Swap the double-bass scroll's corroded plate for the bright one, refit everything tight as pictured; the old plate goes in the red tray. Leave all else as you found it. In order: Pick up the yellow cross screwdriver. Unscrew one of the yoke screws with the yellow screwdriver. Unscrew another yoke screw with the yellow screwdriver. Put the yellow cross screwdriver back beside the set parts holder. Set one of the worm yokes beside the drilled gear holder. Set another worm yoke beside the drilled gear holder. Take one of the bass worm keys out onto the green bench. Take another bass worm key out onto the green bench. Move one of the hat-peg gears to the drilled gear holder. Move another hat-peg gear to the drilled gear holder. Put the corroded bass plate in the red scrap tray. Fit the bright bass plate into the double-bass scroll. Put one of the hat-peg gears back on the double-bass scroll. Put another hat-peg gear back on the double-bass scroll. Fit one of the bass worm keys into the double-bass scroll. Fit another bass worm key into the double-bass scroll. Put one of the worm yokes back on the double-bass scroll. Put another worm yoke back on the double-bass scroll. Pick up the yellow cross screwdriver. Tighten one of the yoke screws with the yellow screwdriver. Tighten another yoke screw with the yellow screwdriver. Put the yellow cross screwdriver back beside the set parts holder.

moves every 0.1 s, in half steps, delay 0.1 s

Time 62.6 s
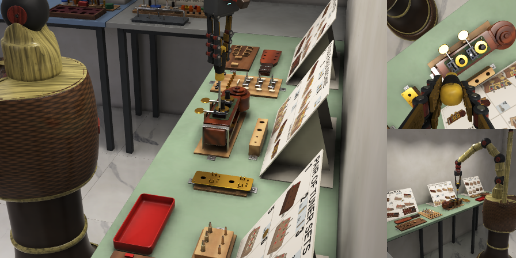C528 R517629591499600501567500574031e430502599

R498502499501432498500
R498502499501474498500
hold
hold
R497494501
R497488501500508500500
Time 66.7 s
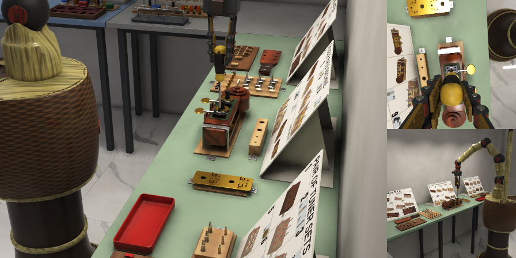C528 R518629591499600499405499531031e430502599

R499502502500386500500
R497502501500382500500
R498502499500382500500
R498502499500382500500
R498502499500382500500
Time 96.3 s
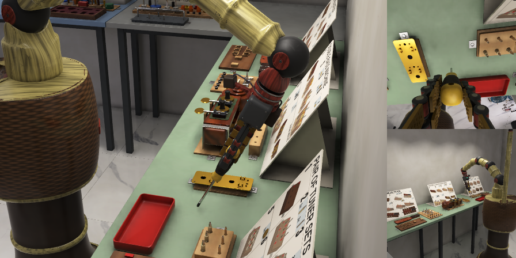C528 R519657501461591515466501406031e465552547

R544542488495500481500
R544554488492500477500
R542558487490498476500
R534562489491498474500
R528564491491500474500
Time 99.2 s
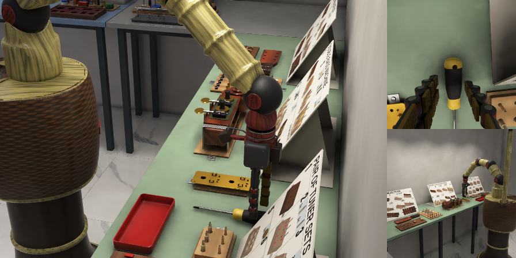C528 R535683496500600500467500406046e463555546

R497380505500502500500
R494386515502506501500
R491406532502512501500
R489430551502522501500
R482458580501534503500
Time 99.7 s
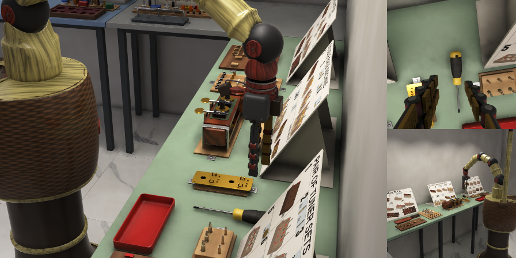C528 R534657501500600500461500408046e457538552

R479478603499546502500
R473494620500552500500
R473496625502556501500
R472500627502558501500
R474502628502558501500
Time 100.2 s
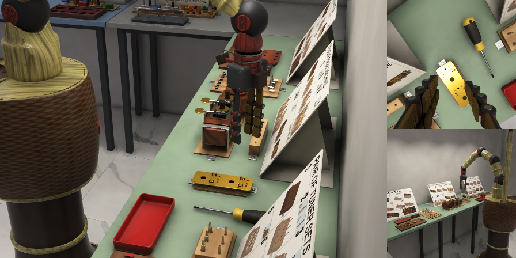C528 R529653529500600499425499434046e451525567

R473502629503556499500
R473500629503556499500
R471500628503558499500
R471500628502558501500
R474500628502558501500
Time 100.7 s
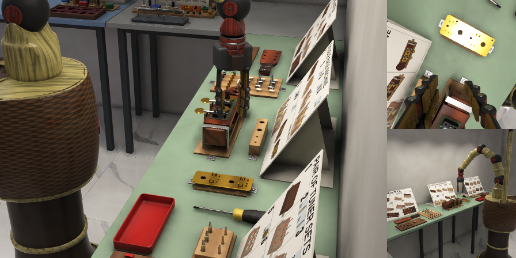C528 R523654563500600499402500481046e446517584

R474502623503556499500
R478508605503546499500
R481514581503536499500
R489522549502522501500
R494526522502510501500
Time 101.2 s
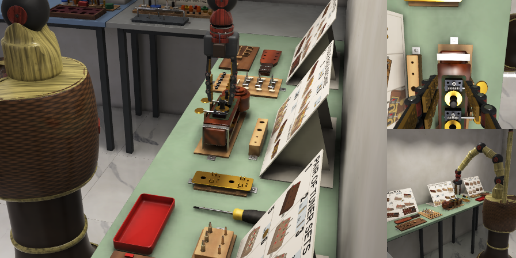C528 R518657590500600499403500523046e443514597

R497520505503504499500
R500506500503502499500
hold
hold
hold
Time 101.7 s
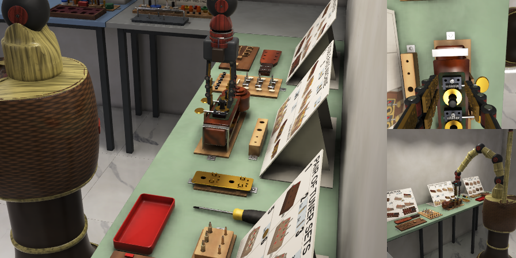C528 R518661591499600500403499526046e445515598

hold
R498498499
hold
R498498499
R498498499
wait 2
R497510501
R496524500
R496532500
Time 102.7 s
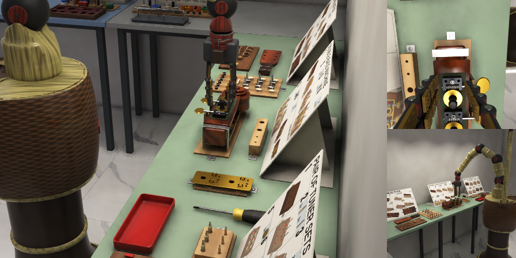C528 R518663591499600500403499525046e446516598

R498526499
R498516499
R498508499
R498502499
hold
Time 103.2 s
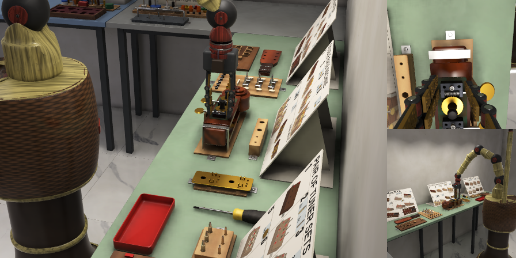C528 R517669591499600500403499525046e449519597

hold
R497496501500500500487
hold
hold
R500498500
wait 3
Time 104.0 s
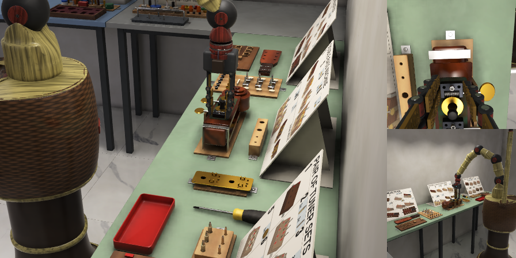C528 R517669591499600500403499525039e449520597

hold
R498496499500500500504
hold
hold
hold
R497498501
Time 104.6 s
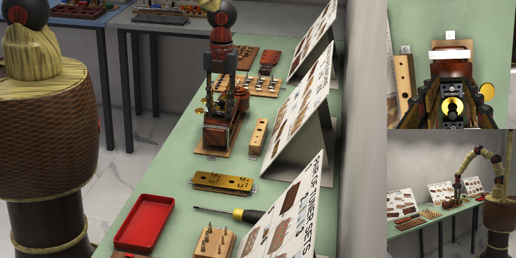C528 R517669591499600500403499525039e449520597

hold
hold
R498494499
R498478499
R501460498
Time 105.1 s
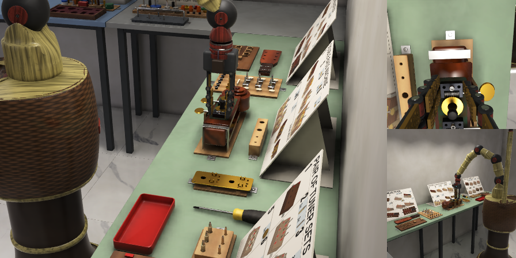C528 R517669591499600500403499525039e449520597

R514454496
R530466492
R557486484
R579504478
R593516474
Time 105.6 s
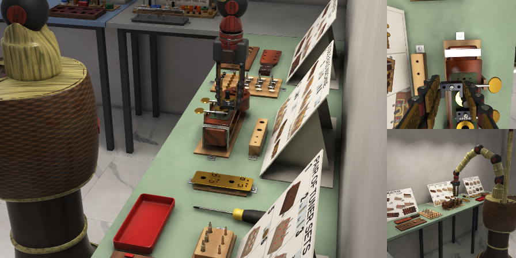C528 R526661589499600500403499525039e450519597

R588522474
R566536480
R541548489
R516552495
R504542500
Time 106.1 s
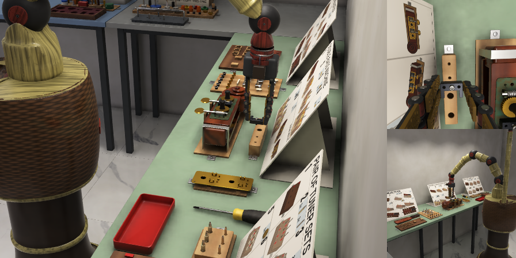C528 R545672583498600501403498526039e465532593

R497522501
R497504501
R497496501
hold
R499500502
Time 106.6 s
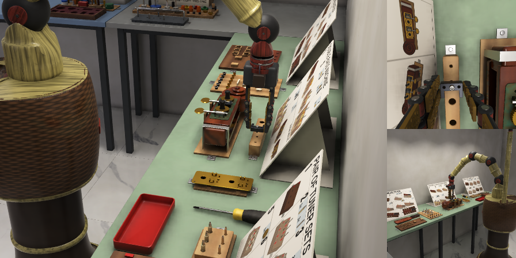C528 R545677583499600500403499525039e467536593

R498510503
R498522503500502500500
R496522502
R499512502498500499510
R497500501499500497507
